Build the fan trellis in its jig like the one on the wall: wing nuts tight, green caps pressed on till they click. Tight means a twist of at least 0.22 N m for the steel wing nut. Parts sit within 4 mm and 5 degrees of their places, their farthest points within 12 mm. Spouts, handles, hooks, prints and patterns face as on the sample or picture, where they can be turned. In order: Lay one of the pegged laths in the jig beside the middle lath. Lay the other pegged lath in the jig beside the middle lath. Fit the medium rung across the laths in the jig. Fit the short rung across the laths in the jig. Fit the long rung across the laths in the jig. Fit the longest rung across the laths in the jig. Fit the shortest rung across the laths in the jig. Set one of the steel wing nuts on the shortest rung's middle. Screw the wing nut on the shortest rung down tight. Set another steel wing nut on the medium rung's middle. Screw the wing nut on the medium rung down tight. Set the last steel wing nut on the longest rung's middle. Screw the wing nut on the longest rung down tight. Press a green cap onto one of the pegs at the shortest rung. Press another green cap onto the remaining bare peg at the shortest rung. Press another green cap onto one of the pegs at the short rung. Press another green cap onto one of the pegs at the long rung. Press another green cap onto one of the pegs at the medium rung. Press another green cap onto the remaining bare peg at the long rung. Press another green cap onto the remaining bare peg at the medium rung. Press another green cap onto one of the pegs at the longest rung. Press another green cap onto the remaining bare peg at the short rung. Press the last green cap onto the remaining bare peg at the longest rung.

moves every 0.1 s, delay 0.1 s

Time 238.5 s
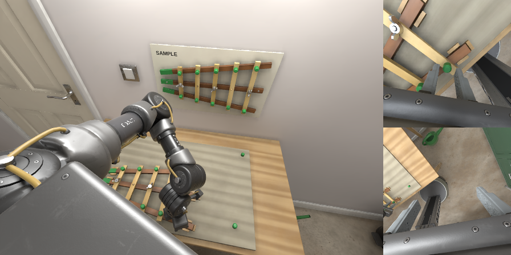C546 R629562268500600500584500445110e627488205 L488681301500600500529500404030e469590356 E533547

L500510500e495506498
L500510500e495506499
L500507500
hold
hold
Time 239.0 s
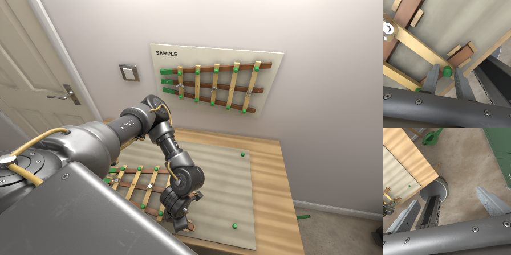C546 R629562268500600500584500445110e627488205 L488685301500600500529500404030e467592355 E533547

L500500500500500500470
hold
hold
hold
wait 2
L500497500
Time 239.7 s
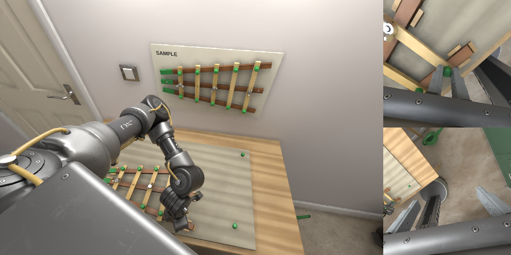C546 R629562268500600500584500445110e627488205 L488685302500600500529500404017e467592356 E533547

L500495500
hold
L500498499
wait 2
L500501499
L500504499500500500514
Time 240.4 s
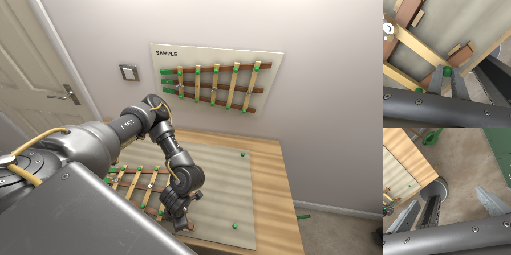C546 R629562268500600500584500445110e627488205 L488684301500600500529500404017e468592356 E533547

hold
hold
hold
L500499501
L500493501
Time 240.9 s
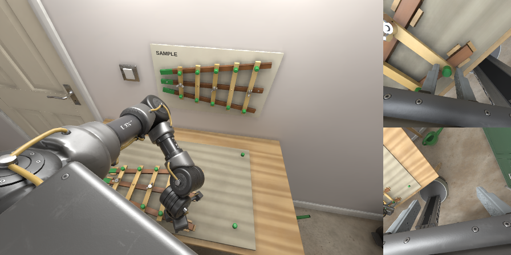C546 R629562268500600500584500445110e627488205 L488685301500600500529500404031e467593356 E533547

L501486500
L509478499
L520476498
L538483498
L553493497
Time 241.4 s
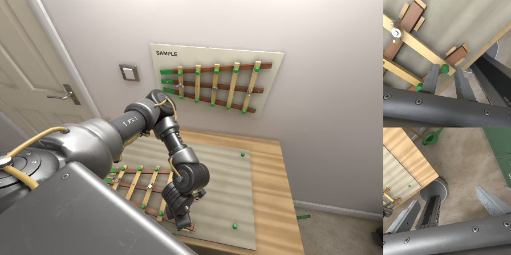C546 R629562268500600500584500445110e627488205 L492677301500600500529500404031e474587356 E533547

L563499496
L565499496
L564499496e541491481
L561500496e538492480
L557504497
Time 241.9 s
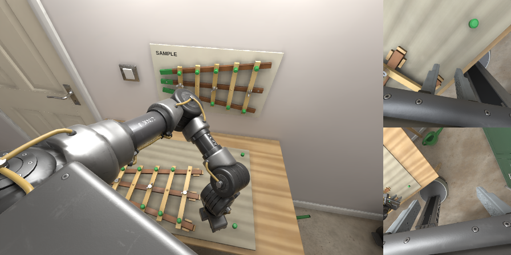C546 R629562268500600500584500445110e626488205 L521675299500600500529500404031e495582348 E533547

L550509497
L534513498
L518513499
L507508500
L501503500
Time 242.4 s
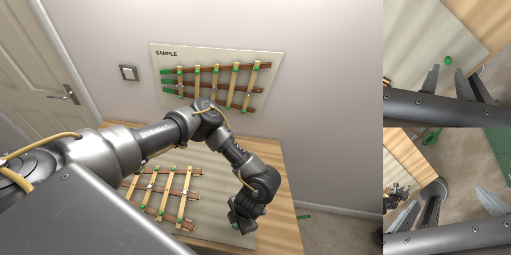C546 R629562268500600500584500445110e626488205 L541679298499600500529500404031e507583339 E533547

hold
hold
hold
L500506500
L500512500
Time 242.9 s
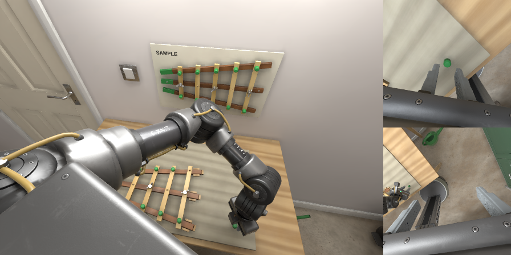C546 R629562268500600500584500445110e626488205 L542680298500600500529500404031e507584339 E533547

L500517500
L500519500
L500518500
L500514501
L500508500
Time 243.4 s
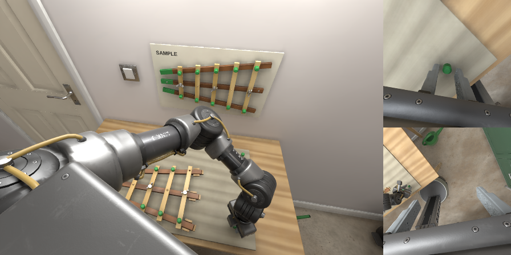C546 R629562268500600500584500445110e626488205 L543688298500600500529500404031e506589336 E533547

hold
hold
L499499500500500500469
hold
hold
hold
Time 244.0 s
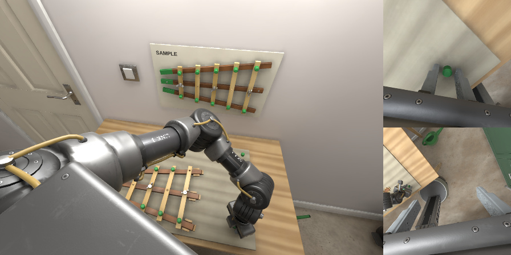C546 R629562268500600500584500445110e626488205 L542690298500600500529500404027e506590336 E533547

hold
L500500500
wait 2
L500493500
L500485500
L499475501
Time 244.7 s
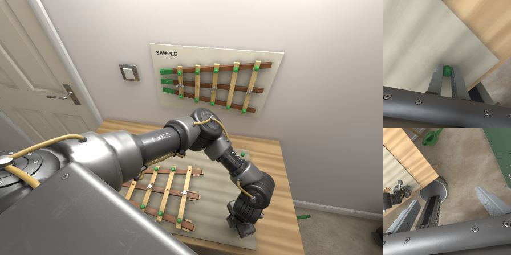C546 R629562268500600500584500445110e626488205 L542689298500600500529500404017e506590336 E533547

L495470501
L481470504
L464477507
L448488510e468492527
L440497512e460497528
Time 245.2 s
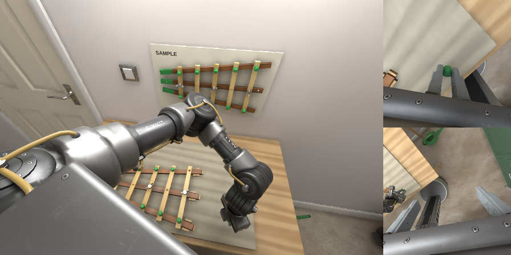C546 R629562268500600500584500445110e626488205 L535676299500600500529500404017e502582344 E533547

L436501513
L437501513
L437501513
L437501513
L437501512
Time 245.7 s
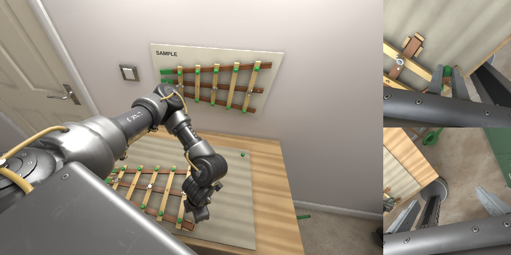C546 R629562268500600500584500445110e627488205 L501676307500600500529500404017e479582356 E533547

L437501512e432500514
L437501513e424497510
L436501513e415495503
L436501513e405492496
L438501512e402489486
